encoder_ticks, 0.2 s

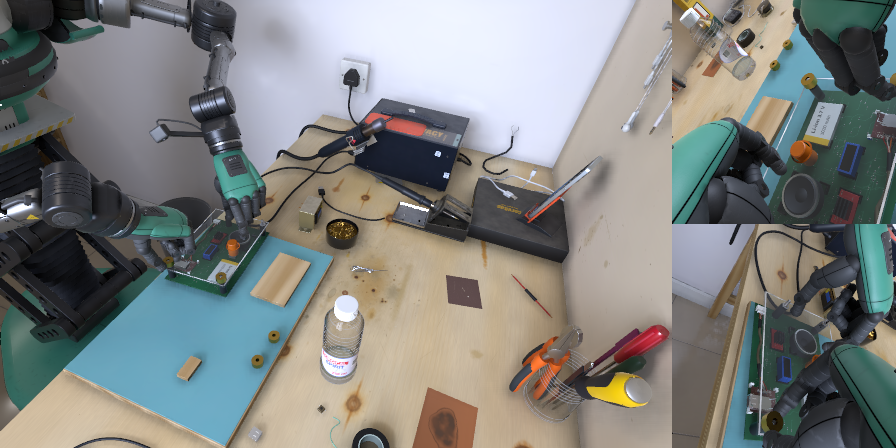R joints 47 31 -40 97 68 -76 -35, 506 -67 63, 0 0 -100, 26 97 0, 5, tips 15 32 125, 16 59 126, 6 45 75, -10 41 66, -22 40 59. L joints 82 43 -89 101 56 -50 35, 548 66 61, 0 0 -100, -84 54 0, 32, tips 15 -14 124, 15 -79 125, 6 -43 74, -10 -40 66, -22 -39 60. Torso joints 217. Base. Camera 926 -399 558, -27 72 -64, 91 41 7
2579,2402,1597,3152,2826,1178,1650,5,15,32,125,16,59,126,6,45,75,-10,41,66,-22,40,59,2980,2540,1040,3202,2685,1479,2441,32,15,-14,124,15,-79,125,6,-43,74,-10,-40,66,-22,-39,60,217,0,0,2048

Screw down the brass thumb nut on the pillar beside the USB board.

2580,2402,1597,3151,2826,1177,1650,13,16,26,125,15,64,126,6,45,74,-10,41,67,-21,40,59,2973,2542,1036,3201,2674,1488,2445,33,15,-14,125,15,-79,126,6,-43,74,-10,-40,66,-21,-39,60,217,0,0,2048
